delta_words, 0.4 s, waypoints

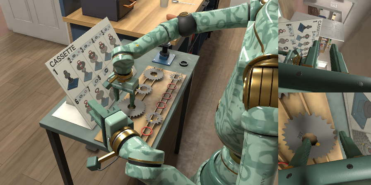R -52 693 771, 0 100 0, -88 0 48, 60. L -112 455 472, -62 1 78, 0 -100 1, 24. Base. Camera 734, 1 64 77, 100 -1 0

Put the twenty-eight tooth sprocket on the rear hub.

R down 11 tipaway 0 L right 0 B500500500
